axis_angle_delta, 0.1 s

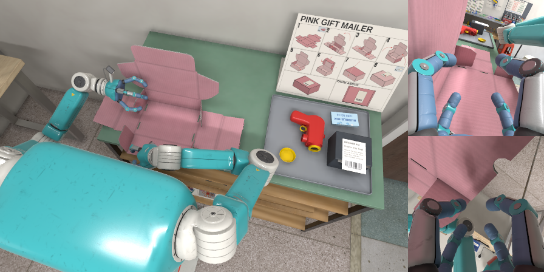R 243 48 868, 13 69 -72, -98 20 2, 38, tips 0 -26 122, 26 0 122, 0 26 122, -27 0 122. L 432 99 950, 6 -99 -11, -49 -12 86, 69, tips 0 41 123, 41 0 123, 0 -41 123, -41 0 123. Base. Camera -16 -289 1723, 42 15 -90, 29 -96 -2

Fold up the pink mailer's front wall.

right position: 0.6 0.2 -2.7; rotation: 0.75 -0.44 -0.49 2.8; gripper: 4.7; thumb: 0.0 -0.5 0.1; index: 0.4 0.0 0.1; middle: 0.0 0.4 0.1; ring: -0.3 0.0 0.1
left position: 0.2 0.1 -1.2; rotation: -0.38 0.93 -0.02 2.0; gripper: 8.8; thumb: 0.0 0.0 0.0; index: 0.0 0.0 0.0; middle: 0.0 -1.9 -0.3; ring: -0.1 0.0 0.0
base: 0.0 0.0 0.0
